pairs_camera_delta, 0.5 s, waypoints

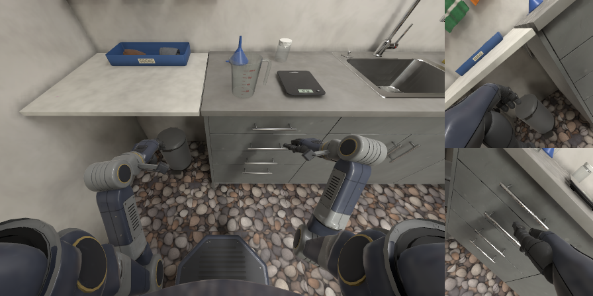R 305 46 590, 0 61 79, -14 -78 61, 0, tips 64 97 79, 23 82 106, 4 86 113, -13 79 106, -32 72 94. L -239 39 570, 0 39 92, 0 92 -39, 70, tips 15 -4 124, 21 -89 125, 4 -89 125, -12 -90 122, -27 -88 109. Base. Head 0 52. Camera 664, 0 -62 -79

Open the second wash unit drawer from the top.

R: position x=+1 y=-7 z=+11 rotation rx=+1.7 ry=+1.4 rz=+0.2 thumb thumb_x=+0 thumb_y=-1 thumb_z=+1 index index_x=+0 index_y=-1 index_z=-1 middle middle_x=+0 middle_y=-2 middle_z=-2 ring ring_x=+0 ring_y=-1 ring_z=+0 little little_x=+1 little_y=-4 little_z=-3 | L: position x=+0 y=+0 z=+0 grip=-1 thumb thumb_x=+0 thumb_y=+0 thumb_z=+0 index index_x=+0 index_y=+0 index_z=+0 ring ring_x=+0 ring_y=+0 ring_z=+0 little little_x=-1 little_y=-3 little_z=-1
